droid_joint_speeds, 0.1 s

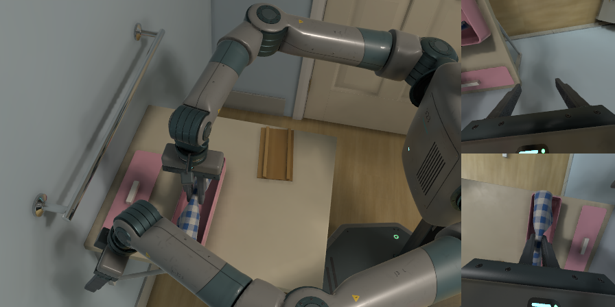R joints 102 8 -98 75 -77 87 -11, 663 24 111, 0 0 -100, 97 -24 0, 17. L joints 92 27 -89 65 78 -67 27, 873 188 94, 46 -12 -88, 24 97 0, 92. Torso joints 583. Base. Camera 616 648 1057, -3 -62 -78, -100 3 2

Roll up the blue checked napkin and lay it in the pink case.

[0.02, 0.30, -0.01, 0.36, -0.02, -0.02, 0.06, 0.91, 0.00, 0.00, 0.00, 0.01, 0.00, 0.00, 0.01, 0.28, 0.000, 0.000, 0.000, 0.00]
